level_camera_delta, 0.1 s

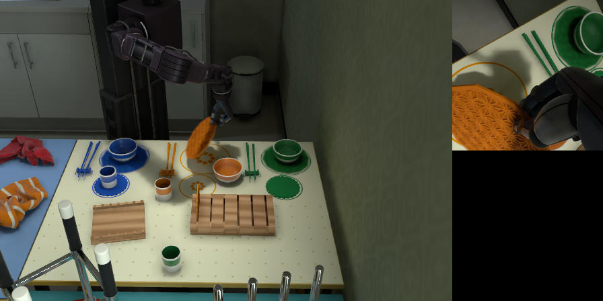R -38 1009 1480, -57 80 -18, 78 60 18, 0, tips 13 33 103, 19 44 105, 6 43 105, -8 36 47, -18 36 42. Base. Camera 1177, 0 61 79, 100 -1 0

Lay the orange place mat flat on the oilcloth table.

R494537509501500507500t505537475i496480488m497479485r500500500l500500500 B500500500
